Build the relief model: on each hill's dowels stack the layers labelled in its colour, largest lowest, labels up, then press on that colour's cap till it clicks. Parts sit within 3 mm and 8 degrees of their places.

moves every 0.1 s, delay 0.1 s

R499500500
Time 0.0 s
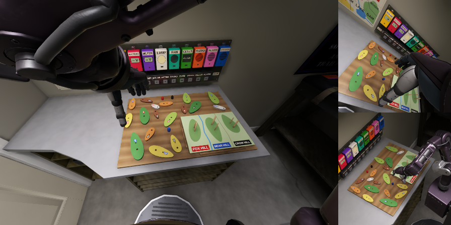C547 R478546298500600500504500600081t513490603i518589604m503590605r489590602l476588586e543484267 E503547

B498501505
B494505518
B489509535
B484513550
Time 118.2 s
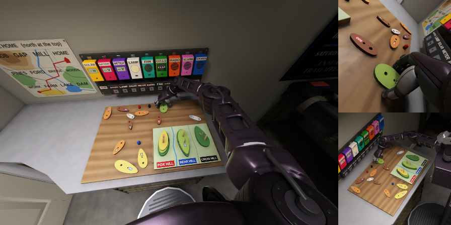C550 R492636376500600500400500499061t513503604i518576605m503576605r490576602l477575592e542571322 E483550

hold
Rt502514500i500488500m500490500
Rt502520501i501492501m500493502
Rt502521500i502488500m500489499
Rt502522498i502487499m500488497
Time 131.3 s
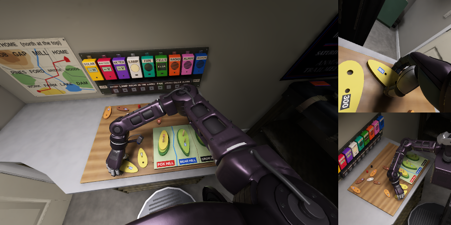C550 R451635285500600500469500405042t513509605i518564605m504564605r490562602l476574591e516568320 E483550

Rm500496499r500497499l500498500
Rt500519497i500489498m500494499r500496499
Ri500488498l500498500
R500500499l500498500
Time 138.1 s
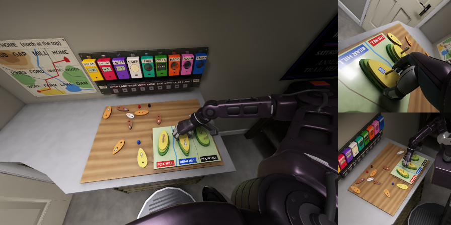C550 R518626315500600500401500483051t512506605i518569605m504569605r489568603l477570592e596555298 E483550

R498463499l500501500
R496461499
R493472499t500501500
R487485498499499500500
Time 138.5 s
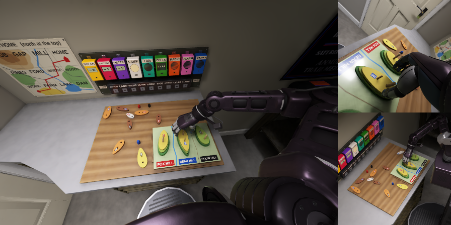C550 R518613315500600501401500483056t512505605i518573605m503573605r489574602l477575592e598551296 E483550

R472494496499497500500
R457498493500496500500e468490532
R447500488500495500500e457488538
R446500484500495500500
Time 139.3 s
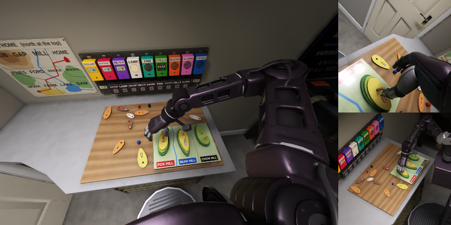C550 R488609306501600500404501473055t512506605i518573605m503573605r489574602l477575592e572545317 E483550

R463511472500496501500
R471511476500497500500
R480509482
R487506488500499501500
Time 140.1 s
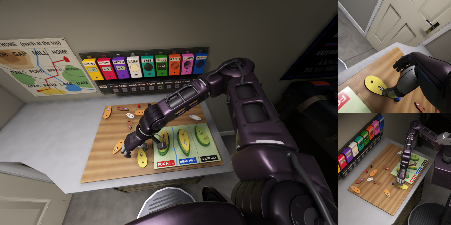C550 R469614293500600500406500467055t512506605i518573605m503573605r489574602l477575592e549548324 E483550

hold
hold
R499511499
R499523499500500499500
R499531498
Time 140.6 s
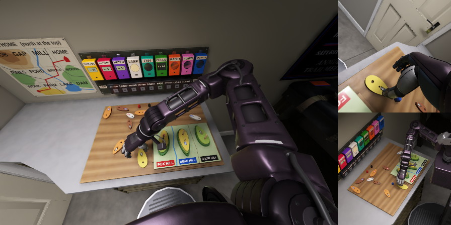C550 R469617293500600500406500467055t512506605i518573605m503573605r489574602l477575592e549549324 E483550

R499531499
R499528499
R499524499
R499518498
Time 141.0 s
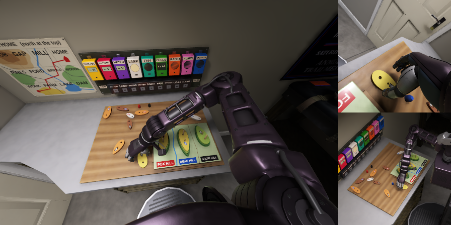C550 R469629293501600499406500467055t512506605i518573605m503573605r489574602l477575592e548558324 E483550

R499513499
R500508499
R500505499
hold
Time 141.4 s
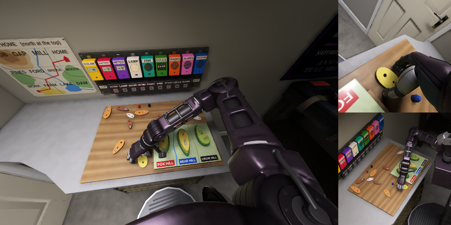C550 R469634292500600500406500467055t512506605i518573605m503573605r489574602l477575592e547563324 E483550

R499501500
hold
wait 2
Rt502513500i500489500m500491500
Rt502517501i502495501m499494502
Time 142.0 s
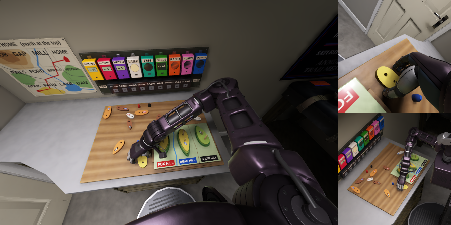C550 R469634293500600500406500467055t512506605i518573605m503573605r489574602l477575592e547564323 E483550

Rt502520499i502488499m499489498
Rt502520498i501488498m500488497
Rt501524496i501488499m500488497
Ri500488498m500488496
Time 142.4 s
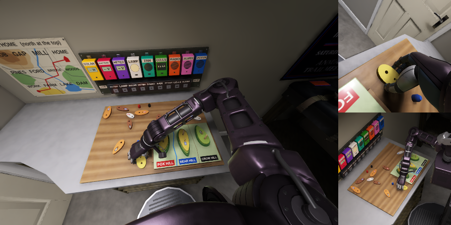C550 R469634293500600500406500467037t514516606i520566606m503565605r489574602l477575592e547564324 E483550

Rt499524495
Rt498524495
Rt498525495
hold
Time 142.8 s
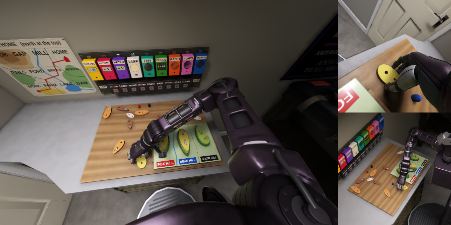C550 R469634293500600500406500467036t513517607i521566605m502564605r489574602l477575592e547563324 E483550

hold
hold
R500488501e500488501
R503475503e504474502
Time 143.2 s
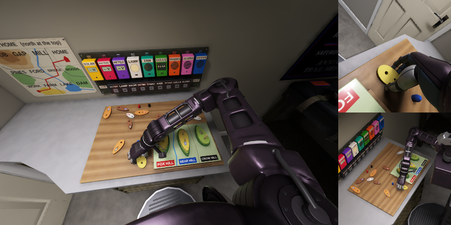C550 R469634293501600500406500467036t512516607i521565605m502564605r489574602l477575592e547563324 E483550

R510463509e514462501
R518457515501500499500
R522454519
R524458520500500499500
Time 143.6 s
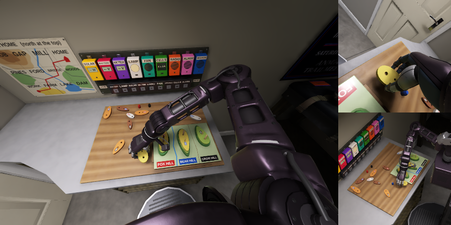C550 R473621296501600500406501467036t511516607i521565605m502565605r489574602l477575592e552550323 E483550

R528471521
R532485523500500499500
R539495526500500498500
R545499527500501498500
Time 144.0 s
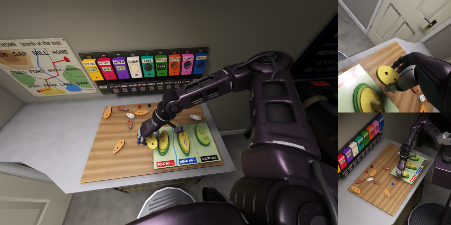C550 R485609305501600501406501467036t511516607i521565605m502565605r489574602l477575592e567542318 E483550

R551500525500501498500
R553500522501500498500e542507472
R553500517501500498500e539505470
R554500514501500497500
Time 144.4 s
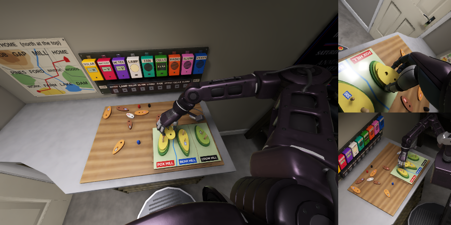C550 R504609316503600501405503468036t511516607i521565605m502565605r489574602l477575592e585545309 E483550

R556500509
R557501506501501497500
R556503501
R553506498500501497500
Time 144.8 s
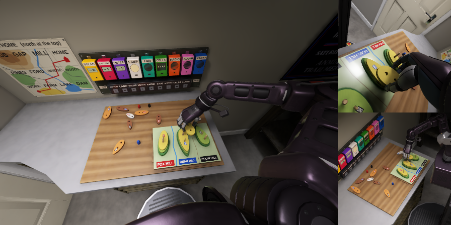C550 R527609320505600501405506468036t511516607i521565605m502565605r489574602l477575592e599549295 E483550

R537508496
R520508497
R507507499
R503507500
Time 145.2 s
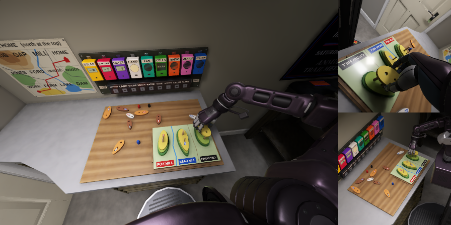C550 R542612319507600501405507469036t511516607i521565605m502565605r489574602l477575592e606552284 E483550

hold
hold
hold
hold
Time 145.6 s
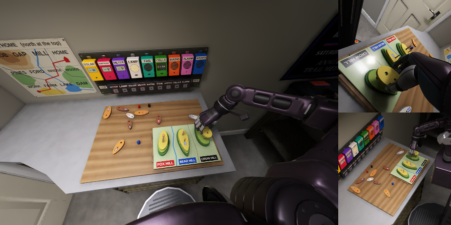C550 R544614319508600501405508469036t511516607i521565605m502565605r489574602l477575592e607553283 E483550

R499501499499501499500
R499503499497503498500
R499505499
R499507499
R499508499
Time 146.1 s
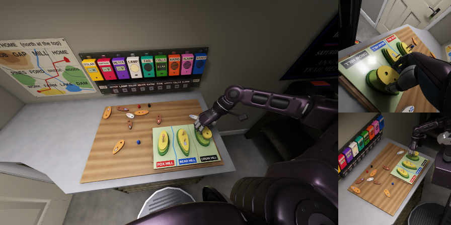C550 R544615319510600498405509471036t511516607i521565605m502565605r489574602l477575592e606553284 E483550

R499509500
R499509500
R499509500
R499506499
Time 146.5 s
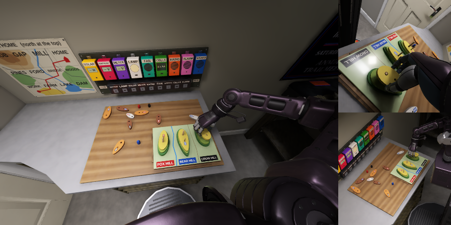C550 R544619319510600498405509471036t510516607i521565605m502565605r489574602l477575592e606553285 E483550

hold
hold
hold
R500504500
R500508500
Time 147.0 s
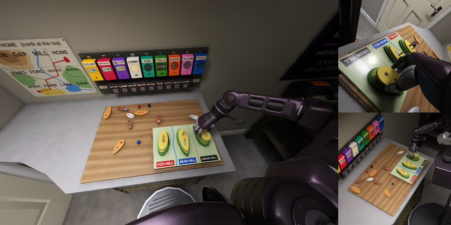C550 R544620319509600498405509471036t510516607i521565605m502565605r489574602l477575592e606554285 E483550

R499511500
R499511499
R499508499
R499505499
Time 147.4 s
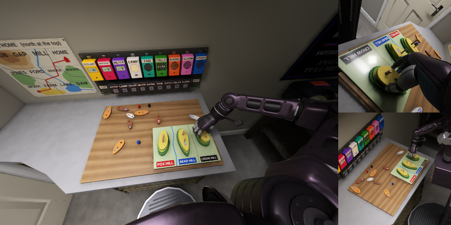C550 R544624319510600498405509471036t510516607i521565605m502565605r489574602l477575592e605554287 E483550

R499503500
hold
hold
Rt499507499i501507500m500505500
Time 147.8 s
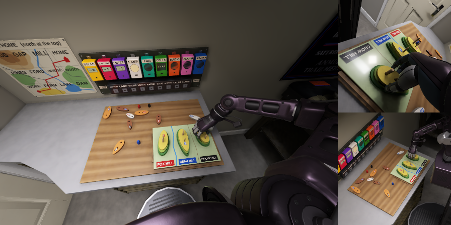C550 R544625319509600498405509471036t510516607i521565605m502565605r489574602l477575592e605555287 E483550

Rt496482497i501512500m500509500
Rt496478496i500512499m500510500
Rt496476495m500511500
Rt498492498i498499500m501504500
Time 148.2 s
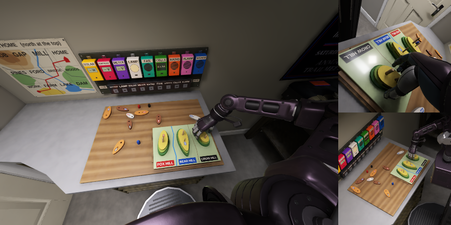C550 R544625319509600498405509471063t507500604i521577605m502574605r489574602l477575592e605555287 E483550

Rt500504500i498496501m501499501
Rt501510502i498496501m501496501
Rt501509501i498498500
hold
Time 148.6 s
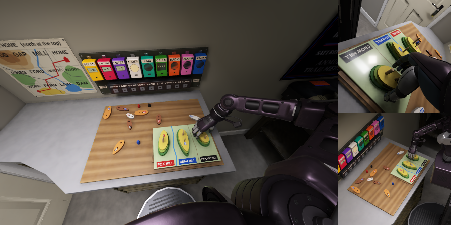C550 R544625319509600498405509471060t506501604i519574606m503574605r489574602l477575592e605555287 E483550

Rt500503500
Rt500502500
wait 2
R500491499500500502500t506502500i500498500m500499499r500498500l500499500
R500480499500500503500t506510500i500493500m500496499
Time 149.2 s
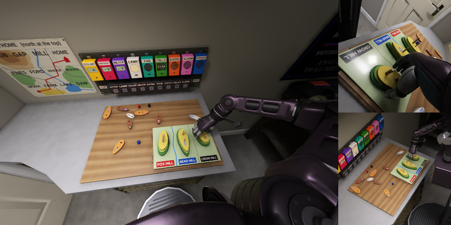C550 R544625319509600498405509471055t507506604i518573605m503574605r489574602l477575592e605555287 E483550

R500469499501500504500t505504500i500496500m500498500r500499500
R499464499501500505500t502497500i500501500m500500501
R500467499501500505500
R500474499500500504500t500496500
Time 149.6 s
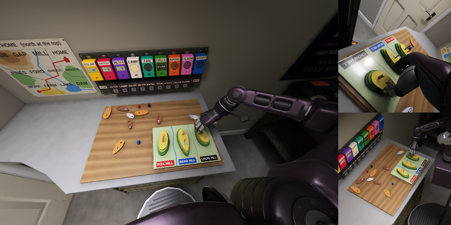C550 R544613319503600500404503471049t513509604i518570605m503572605r489572602l477574592e607554282 E483550

R499485499
R499494500
R499499500500500500500
hold
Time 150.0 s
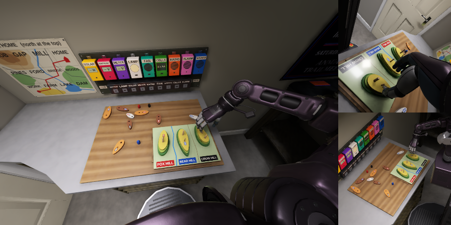C550 R544608319500600500404500471053t513507604i518571605m503572606r489572602l477574592e608553280 E483550

hold
B500502500
B501508500
B503517500
B505526500
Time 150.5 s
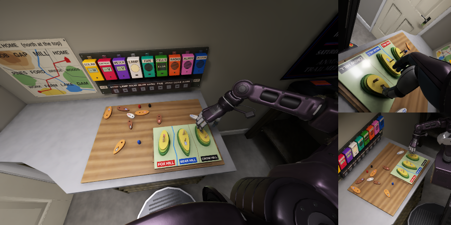C550 R543608319500600500404500471053t513507604i518571605m503572606r489572602l477574592e608553280 E483550

B507535500
B508543500
B509549500
B510555500
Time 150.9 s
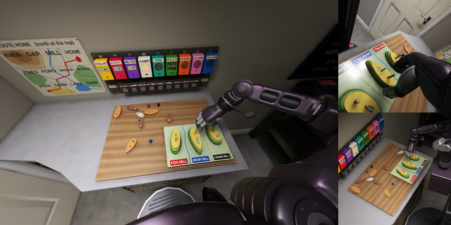C550 R543608319500600500404500471053t513507604i518571605m503572606r489572602l477574592e610553280 E483550

B510560501
B511565501
B512567500
B513568500
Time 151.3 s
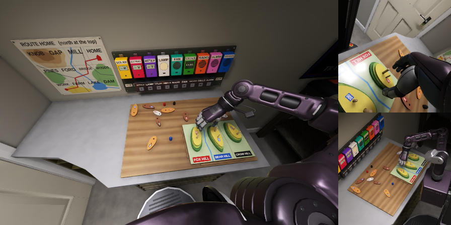C550 R544608319500600500404500471053t513507604i518571605m503572606r489572602l477574592e612553281 E483550

B513569500
B512569500
B512567500
B511564501
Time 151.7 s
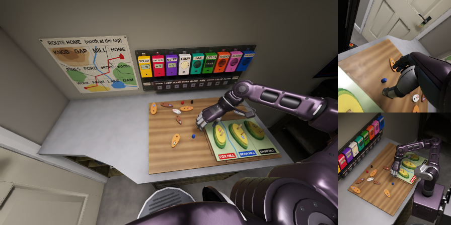C550 R544608319500600500404500471053t513507604i518571605m503572606r489572602l477574592e612553280 E483550

B511560501
B510554500
B509548500
B507541500
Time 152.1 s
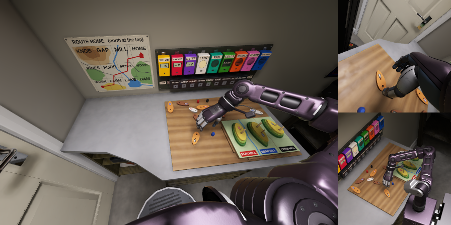C550 R544608319500600500404500471053t513507604i518571605m503572606r489572602l477574592e609553280 E483550

B506533500
B504524500
B503515500
hold
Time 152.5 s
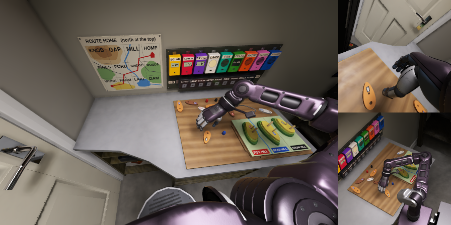C550 R545608319500600500404500471053t513507604i518571605m503572606r489572602l477574592e610553280 E483550

hold
hold
hold
hold
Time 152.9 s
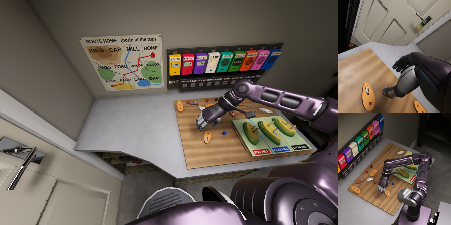C550 R544608319500600500404500471053t513507604i518571605m503572606r489572602l477574592e608553280 E483550

hold
hold
hold
R494501512500501500500t500501500m500499500r500499500l500499500
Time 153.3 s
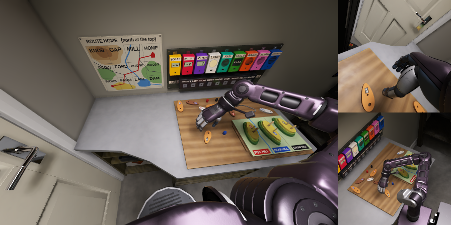C550 R544608319500600500404500471053t513507604i518571605m503572606r489572602l477574592e608553280 E483550

R488503525500503500500
R481505539500504500500
R478506547500505500500
R476506551501506500500
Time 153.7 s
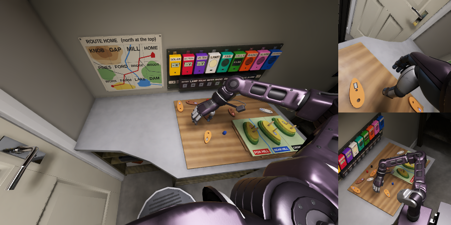C550 R539609330500600499403500475052t513508604i518571605m503571606r489572602l477573592e604552288 E483550

R476506552501506500500e466496539
R476506552501506500500
R476505552501506500500
R476506552501506500500
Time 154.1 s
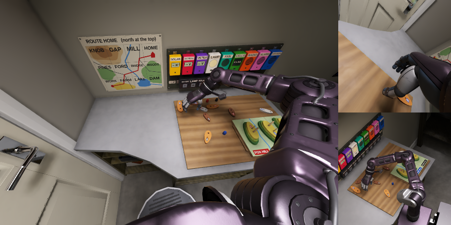C550 R530612351500600499401500483051t513508604i518571605m503571606r489572602l477573592e591551304 E483550

R477505551501506500500
R480505543501506499500
R483504535501505499500
R488502525501503500500
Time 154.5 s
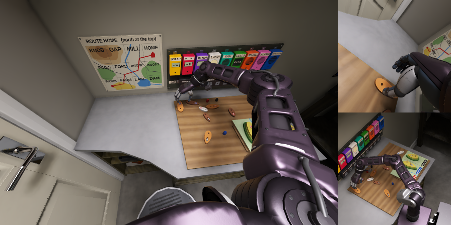C550 R521614370500600499400500491051t513508604i518571605m503571606r489572602l477573592e574555316 E483550

R492501517501502500500
R496500508
hold
hold
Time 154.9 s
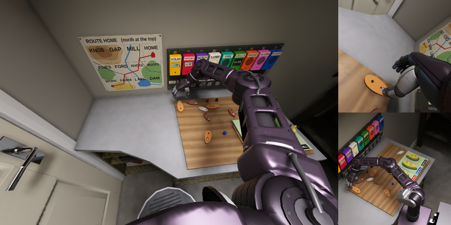C550 R519615376500600500400500493051t513508604i518571605m503571606r489572602l477573592e564557320 E483550

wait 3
R500499499
hold
R500499498
hold
hold
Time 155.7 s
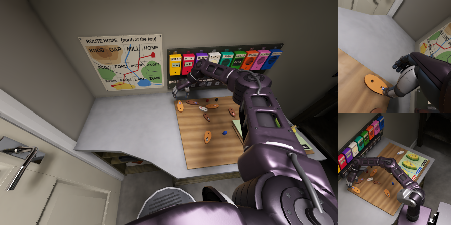C550 R519615376500600500400500493051t513508604i518571605m503571606r489572602l477573592e564557320 E483550

hold
R500511499e496503502
R501522498
R501530498
R500531498
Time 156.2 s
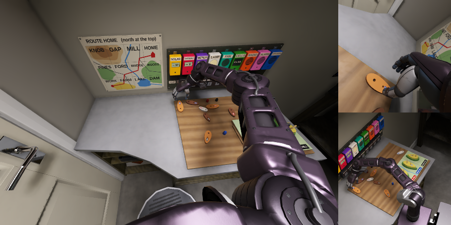C550 R519619376500600500400500493051t513508604i518571605m503571606r489572602l477573592e563558320 E483550

R500528498
R500523498
R500517498
R500512498
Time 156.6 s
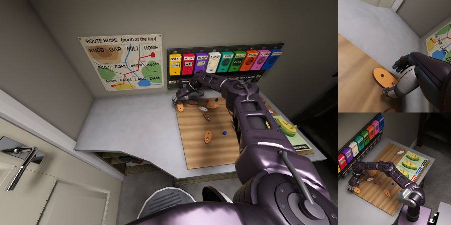C550 R519629376500600500400500493051t513508604i518571605m503571606r489572602l477573592e560566320 E483550

R499507499
R499504499
R499502499
hold
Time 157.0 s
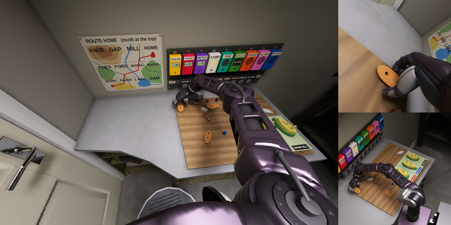C550 R519634376500600500400500493051t513508604i518571605m503571606r489572602l477573592e559568320 E483550

hold
Rt501507500i500494500m500494499
Rt502518500i501493501m500492501
Rt501519500i501489499m500489498
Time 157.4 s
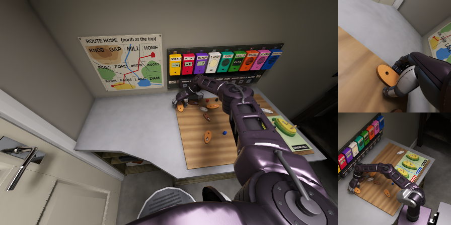C550 R519634376500600500400500493045t513511605i518568605m503568605r489572602l477573592e559568320 E483550

Rt501518499i501489499m500489498
Rt501521496i501488498m500488496
Rt501524495i501488498m500488496
Rt499524495i500488498
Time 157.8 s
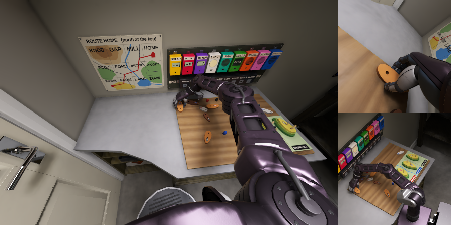C550 R519634376500600500400500493034t514518606i520564605m503563605r489572602l477573592e559568320 E483550

Rt498524495m500488496
Rt497524495
hold
hold
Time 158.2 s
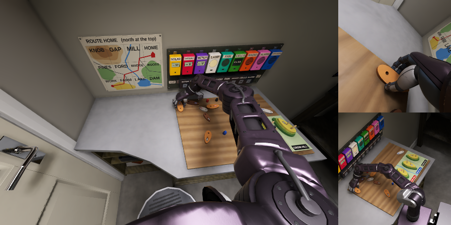C550 R519634376500600500400500493033t512518607i520563605m502563605r489572602l477573592e559568320 E483550

hold
R500486499
R500470499
R499453499e515469499
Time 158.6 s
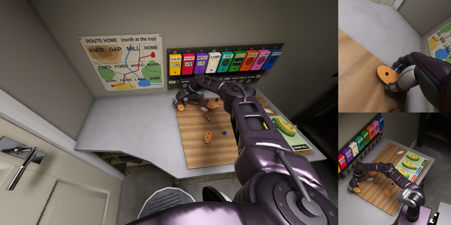C550 R519633375500600500400500494033t510517607i520563605m502563605r489572602l477573592e560567320 E483550

R499446499
R499448499
R499459498
R500476499
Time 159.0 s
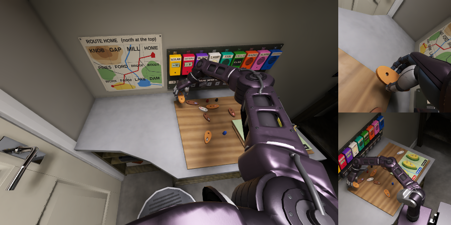C550 R519612376500600500400500494033t510517607i520563605m502563605r489572602l477573592e565556320 E483550

R499491499
R499498499
hold
hold
R499498498
